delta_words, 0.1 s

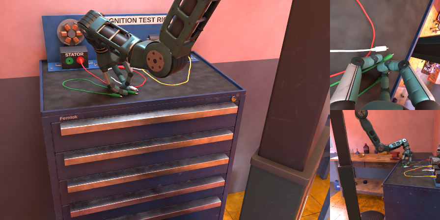R -102 439 977, 49 87 -7, 26 -22 -94, 13, tips 0 -16 152, -10 -6 134, -14 8 152. Base. Camera 1418, 2 47 88, 100 -5 0

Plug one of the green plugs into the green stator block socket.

R right 1 down 3 tipaway 0 close 13t500520493i501500501m515491491 B500500500
